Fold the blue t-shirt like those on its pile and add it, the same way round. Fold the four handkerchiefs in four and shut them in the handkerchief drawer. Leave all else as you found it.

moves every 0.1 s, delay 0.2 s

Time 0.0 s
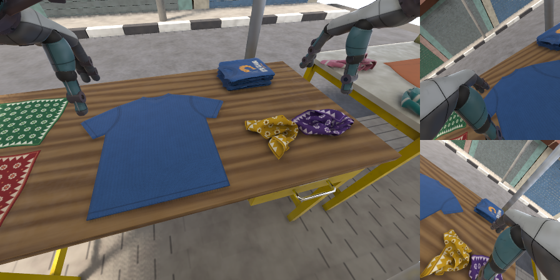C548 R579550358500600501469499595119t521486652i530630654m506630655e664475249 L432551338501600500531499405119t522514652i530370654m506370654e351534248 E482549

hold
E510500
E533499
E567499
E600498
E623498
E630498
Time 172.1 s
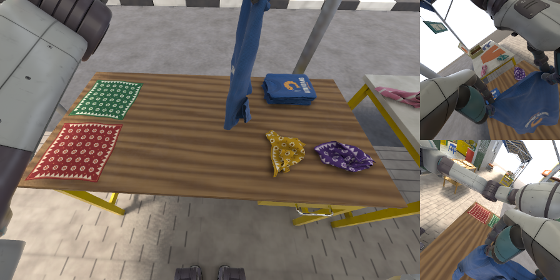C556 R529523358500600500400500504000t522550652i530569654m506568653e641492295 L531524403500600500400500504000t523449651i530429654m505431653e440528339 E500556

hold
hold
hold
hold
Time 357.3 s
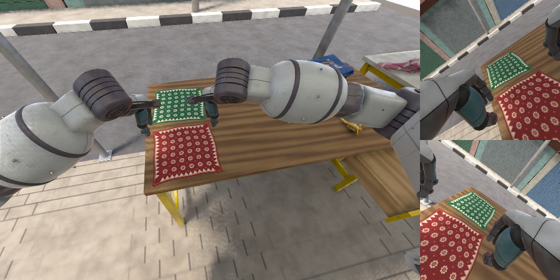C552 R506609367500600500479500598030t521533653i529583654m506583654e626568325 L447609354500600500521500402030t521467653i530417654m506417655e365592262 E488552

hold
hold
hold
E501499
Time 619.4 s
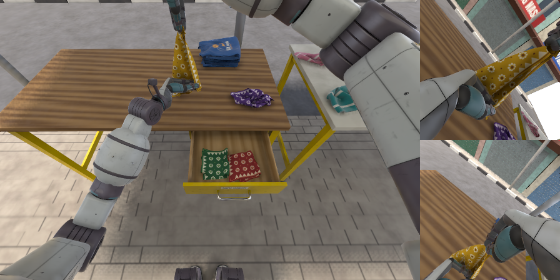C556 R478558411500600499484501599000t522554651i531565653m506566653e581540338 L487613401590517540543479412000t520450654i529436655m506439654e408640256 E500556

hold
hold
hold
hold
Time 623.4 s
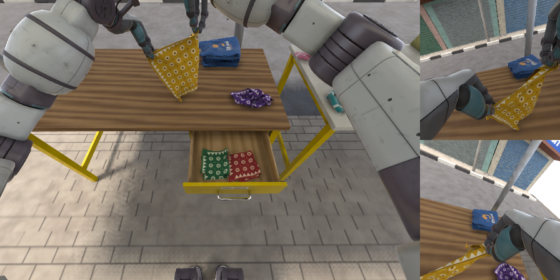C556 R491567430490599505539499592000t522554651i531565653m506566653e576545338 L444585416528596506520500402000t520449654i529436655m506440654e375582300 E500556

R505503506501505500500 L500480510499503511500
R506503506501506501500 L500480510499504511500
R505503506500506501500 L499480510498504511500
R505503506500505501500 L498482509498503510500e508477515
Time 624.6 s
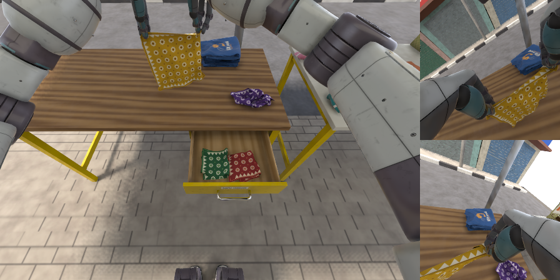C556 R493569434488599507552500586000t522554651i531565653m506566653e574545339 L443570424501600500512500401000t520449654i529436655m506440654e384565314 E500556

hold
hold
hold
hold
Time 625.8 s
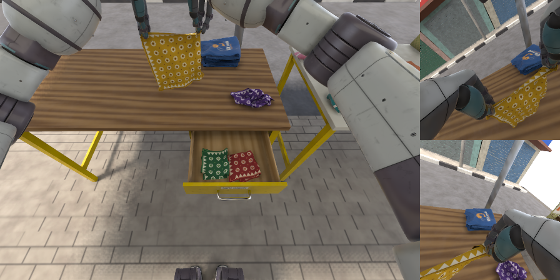C556 R493569434488599507552500586000t522554651i531565653m506566653e574545339 L443570424501600500512500401000t520449654i529436655m506440654e384565314 E500556

hold
hold
hold
R502502511500501499500 L497502513500501500500
R502503522500502499500 L497503525500502500500
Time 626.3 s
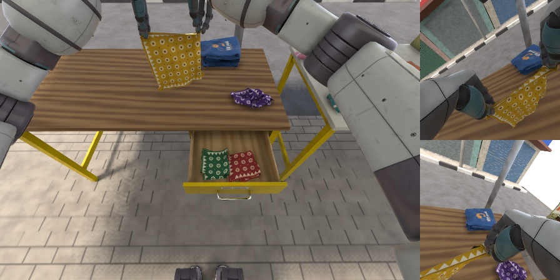C556 R493569434488599507552500586000t522554651i531565653m506566653e574545339 L443570424501600500512500401000t520449654i529436655m506440654e384565314 E500556

R501505528500503499500 L497504532500502500500
R501505528501503499500 L497504533501502500500
R502504527501503500500e480492502 L497502533501502501500
R502503525501502500500e480490502 L498502531501503501500
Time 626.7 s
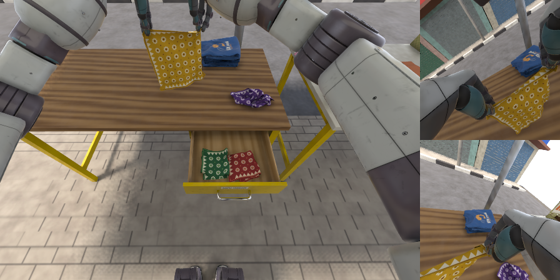C556 R493570443489599507554501584000t522554651i531565653m506566653e568544339 L443572434501600499509499400000t520449654i529436655m506440654e388564317 E500556

R502505522501502499500 L499504526
R503508518501502499500 L499508521502502500500
R502509516 L499510520502502500500
R503508516502501500500 L498509520501502500500
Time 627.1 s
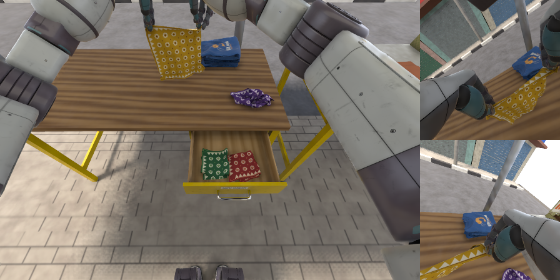C556 R493572453489599507557501582000t522554651i531565653m506566653e559540340 L443573446500600499506499400000t520449654i529436655m506440654e396560323 E500556

R503508516501502499500 L499508519501503500500
R504508514501502499500 L499508517
R502509505502503500500 L499510508502502500500
R503511495502504500500 L498512497504502500500
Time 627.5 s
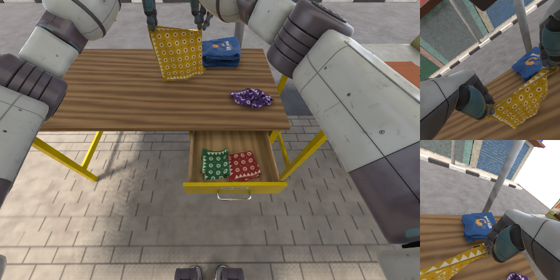C556 R494576459489599508559500581000t522554651i531565653m506566653e552540340 L443576454500600500502500400000t520449654i529436655m506440654e402559326 E500556

R503512489502504499500 L498512491505503500500
R502511488502504499500 L499511490505503500500
R502512488502504500500 L498512490504502500500e483512488
R503512489501504500500 L499513490504502500500
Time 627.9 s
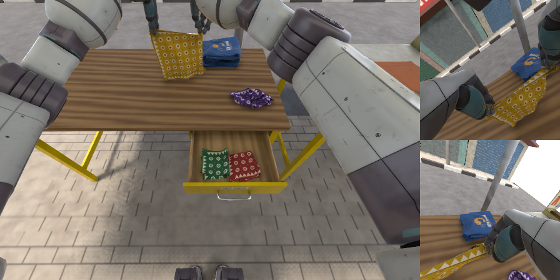C556 R494580457489599511563498578000t522554651i531565653m506566653e553543340 L443581453499600505498505400000t520449654i529436655m506440654e400563325 E500556

R503515486501503500500 L499515487503502500500
R503517484501503500500 L499517483503502500500
R503518482501503500500 L499519481503502500500
R502518482500503500500e514511498 L499518481503502500500
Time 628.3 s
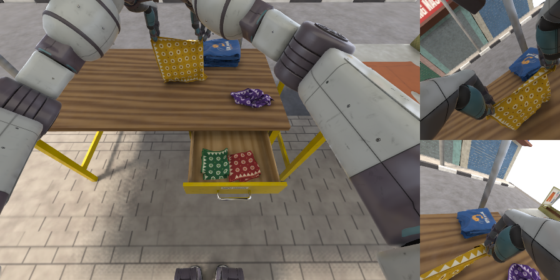C556 R494585452489598514567496574000t522554651i531565653m506566653e558548339 L443586448499599510495510401000t520449654i529436655m506440654e394568320 E500556

R503518482500503499500 L499518482503502500500
R503518482500503499500 L499518482503502500500
R503519482501503500500 L499519481503502500500
R503519482501504500500 L500519481503501500500
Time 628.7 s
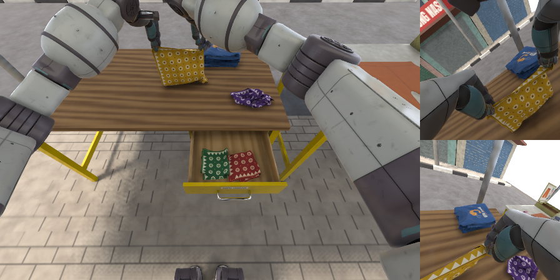C556 R495592445490598516570495571000t522554651i531565653m506566653e564554338 L444593441499599515493515401000t520449654i529436655m506440654e387575313 E500556

R503518482500503500500 L500519481503501500500
R503518482500503500500 L499518482502502500500
R503518482501503500500 L499519482502502500500
R502519482501503500500e509511496 L499518482503502500500e485509481
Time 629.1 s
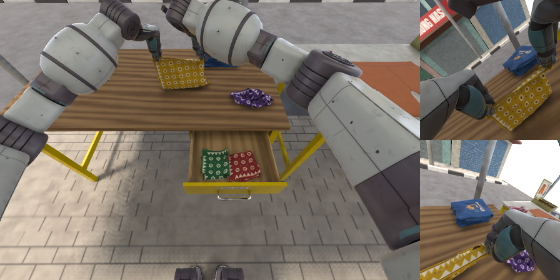C556 R495600437490598518573495568000t522554651i531565653m506566653e569560337 L444601434499598520490519402000t520449654i529436655m506440654e382582305 E500556

R503519482500503499500 L500519481503502500500
R503518482500503499500 L499518481503502500500
R503518482500503500500 L500519481502501500500
R502517483501503500500 L499518482502501500500
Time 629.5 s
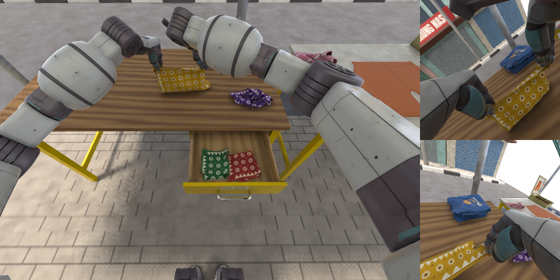C556 R496607430491597520576494565000t522554651i531565653m506566653e573566335 L445608427499597524488523404000t520449654i529436655m506440654e376586298 E500556

R502517483 L499517483502501501500
R503517483500502500500 L500517483502501501500
R503516483500503500500e507510496 L500517483502500500500
R503517483e507509496 L499518482502500500500
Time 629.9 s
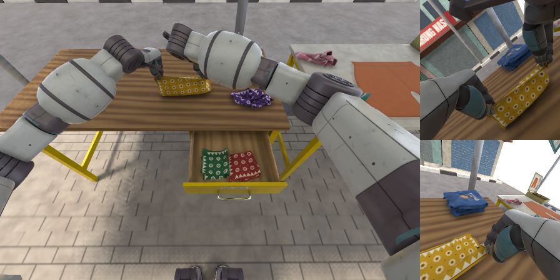C556 R496614423491597522578493562000t522554651i531565653m506566653e576572333 L445615420498596527486526405000t520449654i529436655m506440654e373590291 E500556

R502517483500502500500e506510495 L500518482502501500500
R502516483501502500500 L500517482502501500500
R503517483501502500500 L500517482502501500500
R502517483500502500500 L499518483502501500500
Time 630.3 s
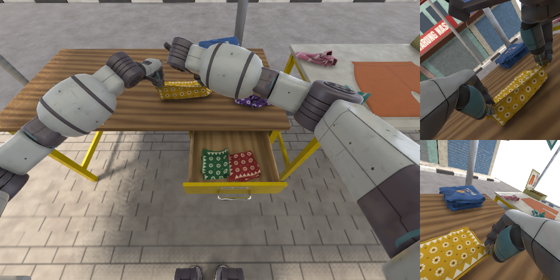C556 R497620416491597523580494559000t522554651i531565653m506566653e579576331 L446622413498595530485529406000t520449654i529436655m506440654e370594284 E500556

R503517483500503499500 L500518483e492504484
R502517483 L500518483502501500500e492504484
R502517484500502500500 L500517482
R502517484500502500500 L499517483502500500500
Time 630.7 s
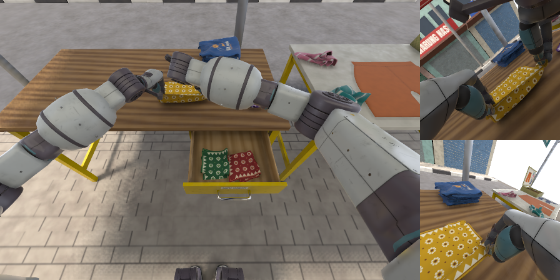C556 R497627409492597525582493557000t522554651i531565653m506566653e581581328 L446629406498595532484532406000t520449654i529436655m506440654e367597278 E500556

R502510490 L499509489
R502504496
L499501499
L499502500
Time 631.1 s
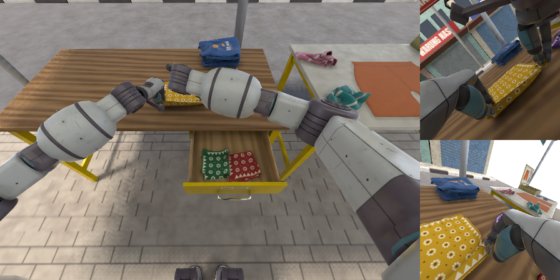C556 R498632405492596526583493555000t522554651i531565653m506566653e582586326 L446634401498594535484534407000t520449654i529436655m506440654e365599272 E500556

hold
hold
hold
R501504495 L499505495
R501509490501500500500e504504497 L500510490501501501500
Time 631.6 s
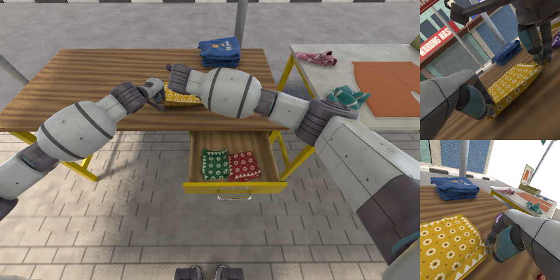C556 R498633404492596525583493555000t522554651i531565653m506566653e582586326 L446634401498594535484534407000t520449654i529436655m506440654e365600272 E500556

R501512487e505506496 L501513487
R501511488e504506496 L502512488502500500500
R500512488e503507496 L502513488
R500512488500500500500 L502513488501500500500
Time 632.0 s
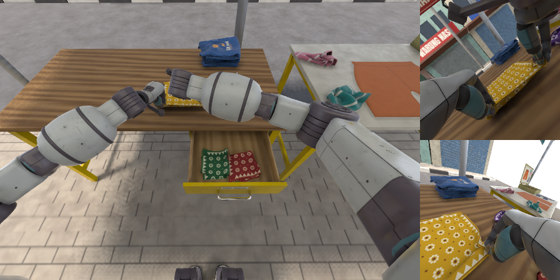C556 R498635401491596526583492555000t522554651i531565653m506566653e583587325 L447637398497593535483535408000t520449654i529436655m506440654e364601269 E500556

R500510487 L501510488502500501500
R501507487501500500500 L501508488
R501506486 L501508488502500500500
R501506487 L500507490503500500500
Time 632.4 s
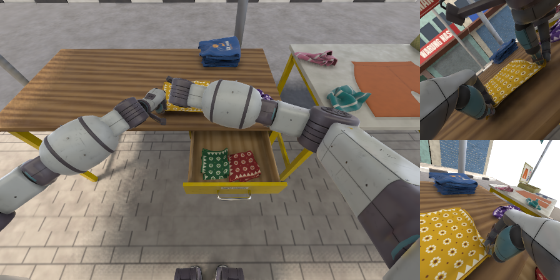C556 R498640396491596526583492555000t522554651i531565653m506566653e585590323 L448642393497593538483537408000t520449654i529436655m506440654e364603265 E500556

R500505492500500500500 L500505493
hold
hold
hold
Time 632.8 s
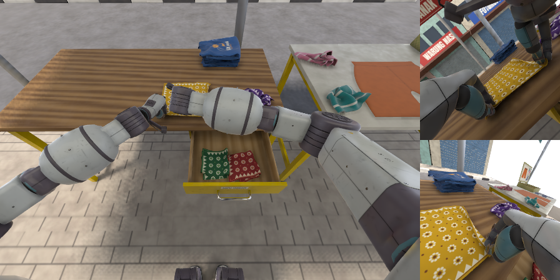C556 R498642392491596528583492555000t522554651i531565653m506566653e586593321 L448644389497591540483539410000t520449654i529436655m506440653e363605260 E500556

hold
L500500500
hold
R500501501 L499501500
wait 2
